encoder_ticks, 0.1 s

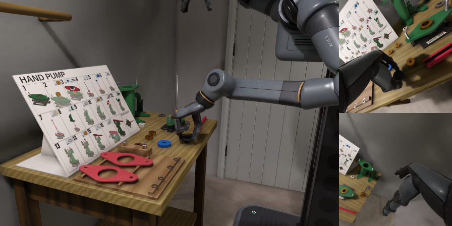R joints 98 64 -56 129 84 -98 86, 473 -39 482, 0 0 -100, 100 0 0, 96, tips 17 -13 122, 29 106 123, 6 107 125, -18 107 121. L joints -33 36 -14 131 1 -56 39, 376 307 22, -1 0 -100, -99 -14 1, 17, tips 16 -22 123, 25 -67 125, 6 -44 69, -13 -40 61. Torso joints 652. Base. Camera 98 1086 326, 39 -88 -26, -91 -41 1
3166,2773,1411,3512,3007,935,3024,96,17,-13,122,29,106,123,6,107,125,-18,107,121,1669,2462,1885,3535,2062,1408,2486,17,16,-22,123,25,-67,125,6,-44,69,-13,-40,61,652,0,0,2048

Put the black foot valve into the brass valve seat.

3166,2772,1410,3511,3006,935,3023,96,17,-13,122,29,106,124,6,107,125,-18,107,121,1713,2500,1898,3558,2130,1369,2459,3,18,-31,122,24,-59,123,6,-44,66,-13,-40,58,652,0,0,2048
